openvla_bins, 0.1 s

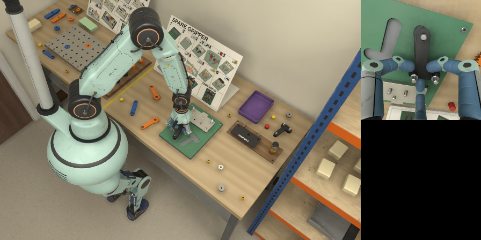R 4 36 1532, -1 55 83, -54 -70 46, 26, tips 0 -20 131, 16 10 131, -21 11 131. Base. Camera 1322, 0 -55 -83

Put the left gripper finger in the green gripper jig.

128 129 129 126 128 124 20 128 128 128 128 128 128 128 128 128 128 128 128
